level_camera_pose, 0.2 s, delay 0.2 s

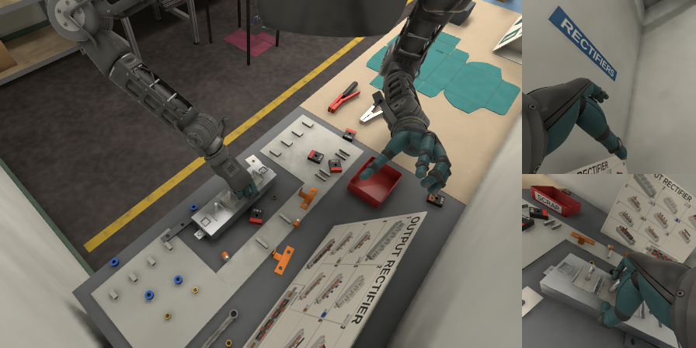R -35 770 495, 7 99 8, 73 0 -68, 32, tips 16 14 108, 16 79 109, 6 43 74, -10 40 66. L 225 411 297, -67 15 -73, -40 75 53, 96, tips 15 12 123, 21 -106 124, 4 -106 125, -13 -107 122. Base. Camera 805, 2 81 58, 100 -3 0
R491693374507599508573500432032t500500500i500500500m500500500r500500500 L556603324433515427460575553096t500500500i500500500m500500500r500500500 B500500500

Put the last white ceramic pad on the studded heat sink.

R491679374508599508573500432032t499500500
